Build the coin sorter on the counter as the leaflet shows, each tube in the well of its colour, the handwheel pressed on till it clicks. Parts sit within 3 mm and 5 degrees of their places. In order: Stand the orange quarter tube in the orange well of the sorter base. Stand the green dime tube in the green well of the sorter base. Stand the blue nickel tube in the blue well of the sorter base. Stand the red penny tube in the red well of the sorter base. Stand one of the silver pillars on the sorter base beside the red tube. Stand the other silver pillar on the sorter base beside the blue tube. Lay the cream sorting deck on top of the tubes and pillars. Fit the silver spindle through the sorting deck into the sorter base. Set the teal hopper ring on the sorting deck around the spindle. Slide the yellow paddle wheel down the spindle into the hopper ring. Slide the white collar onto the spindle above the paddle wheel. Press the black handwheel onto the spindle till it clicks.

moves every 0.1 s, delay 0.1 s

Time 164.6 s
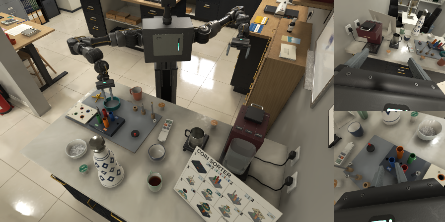C548 R408730476522571433405500469031e344682559 L611684532465536414409508540110e639668655

R560502509500480500500
R559505509500481500500
R559508510500481499500
R557511510500481499500
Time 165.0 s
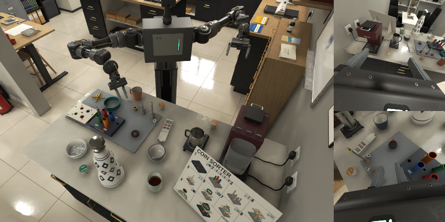C548 R432730479539571441417499445031e349682546 L611684532465536414409508540110e639668655

R553514509500482500500e520508467
R544517508500485500500
R533518506500489500500
R519518504501493499500
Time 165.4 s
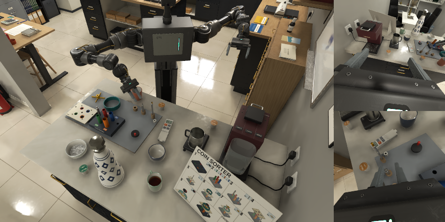C548 R453735483552571452433499426031e358686533 L611684532465536414409508540110e639667655

R507513502
R500507501
hold
hold
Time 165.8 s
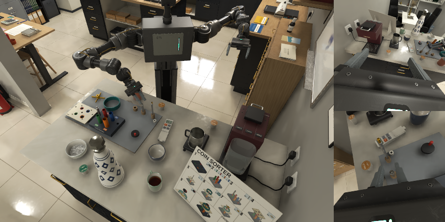C548 R458741484555571456437500422031e360690530 L611684532465536414409508540110e639667655

hold
hold
hold
R500507499
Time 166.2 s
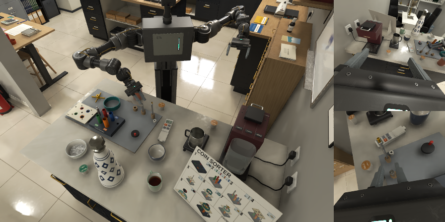C548 R458741484555571456437500422031e360690531 L611684532465536414409508540110e639667655

R500515499
R500523499
R500525499
R500521500
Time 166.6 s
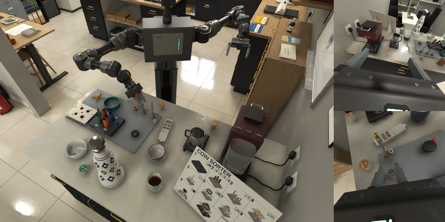C548 R458746483555571456437500422031e360693531 L611684532465536414409508540110e639667655

R500513500
R499506500
hold
hold
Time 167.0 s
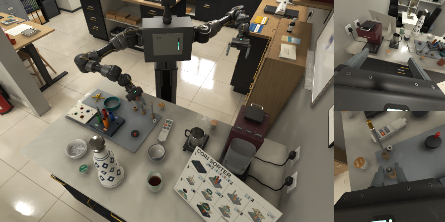C548 R458752483555571456437500422031e360697532 L611684532465536414409508540110e639667655

hold
R500500500500500500470
hold
hold
hold
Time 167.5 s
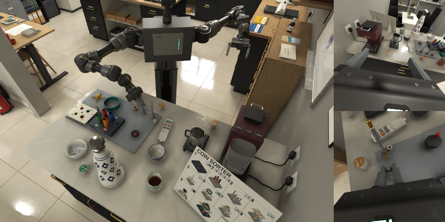C548 R458752483555571456437500422015e360697532 L611684532465536414409508540110e639667655

R500496500
R500488500
R500480500
R500474500
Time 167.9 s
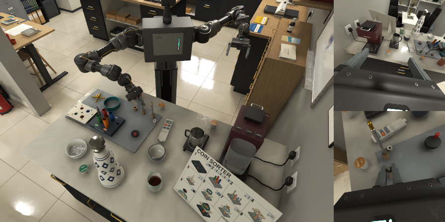C548 R458751483555571456437500422015e360696532 L611684532465536414409508540110e639667655

R495474496500501500500
R486477489500504500500
R473482480500507500500
R461484471500510500500
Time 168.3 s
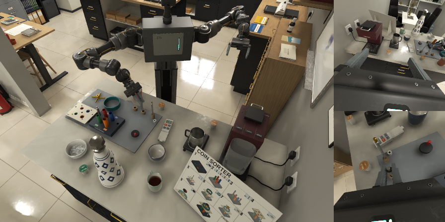C548 R456741482554571455436500424015e359690532 L611684532465536414409508540110e639667655

R453487466500511500500
R450490463500512500500e488488517
R450494463500513500500e491493514
R450498463499513501500e492496512
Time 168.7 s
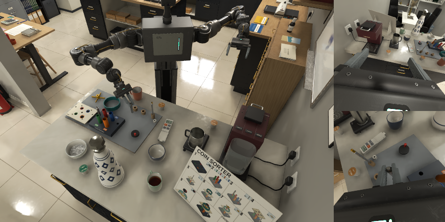C548 R439736469547571448425501433015e354686539 L610684532465536414409508540110e639667655

R454504467500512501500
R462512473500509500500
R475516482500506500500
R487516491
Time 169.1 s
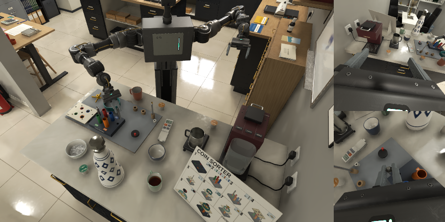C548 R421737456539571441416501446015e352686542 L611684532465536414409508540110e639667655

R496510498499502500500
hold
R501501501
hold
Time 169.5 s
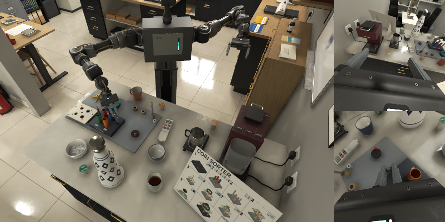C548 R418742454537570439414500449015e352688543 L611684532465536414409508540110e639667655

hold
hold
hold
R501499500
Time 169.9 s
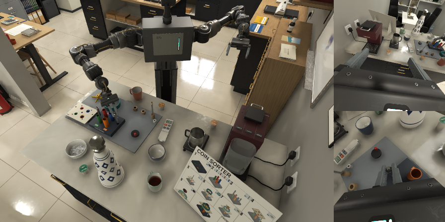C548 R418742454537570439414500449015e352688543 L610684532465536414409508540110e639667655

hold
hold
hold
R500501500
R500503500
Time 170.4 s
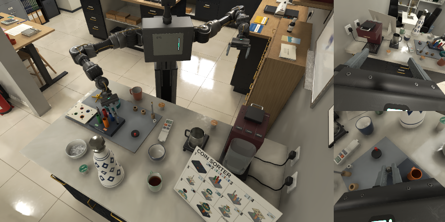C548 R418742454537570439414500449015e352688542 L611684532465536414409508540110e639667655

R500505500
R500506500
R500506500
R500505500
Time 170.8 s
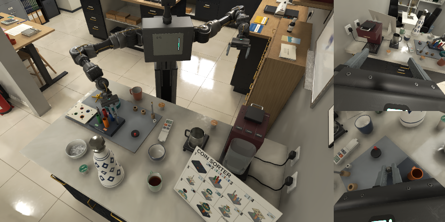C548 R418744454537571439414500449015e352689542 L611684532465536414409508540110e639667655

R500505500
R500506500
R500506500
R500506500
